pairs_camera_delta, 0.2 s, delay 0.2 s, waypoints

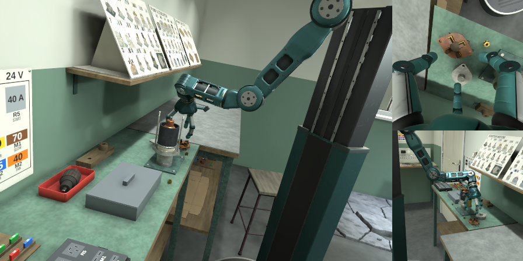R -68 -4 1175, -22 87 45, -37 35 -86, 91, tips 0 -53 153, 47 27 153, -47 27 153. Base. Camera 462, 18 -94 -31

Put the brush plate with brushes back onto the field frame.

position x=+16 y=+33 z=+36 rotation rx=-12.8 ry=+17.1 rz=+4.0 grip=-1 thumb thumb_x=+0 thumb_y=+0 thumb_z=+0 index index_x=+0 index_y=+0 index_z=+0 middle middle_x=+0 middle_y=+0 middle_z=+0 | base forward=+0 left=+0 turn_left=+0.0
